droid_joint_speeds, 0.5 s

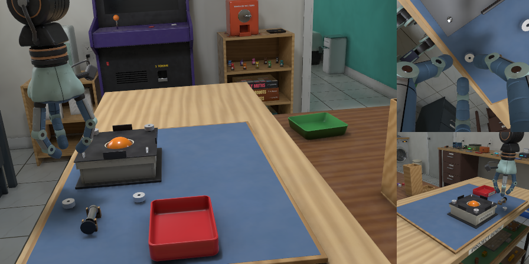R joints 12 10 119 3 41 49, 377 -85 116, 0 0 -100, 45 -89 0, 31, tips 0 -24 147, 21 12 147, -20 12 146. Torso joints 256. Base. Camera 583 -799 388, 4 94 -35, 100 -7 -6

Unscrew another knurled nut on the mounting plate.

[-0.52, -0.01, -0.02, -0.12, 0.03, 2.29, 0.78, 0.000, 0.000, 0.000, 0.000, 0.000, 0.000, 0.000, 0.000, 0.000, 0.000, 0.000, 0.000, 0.000]
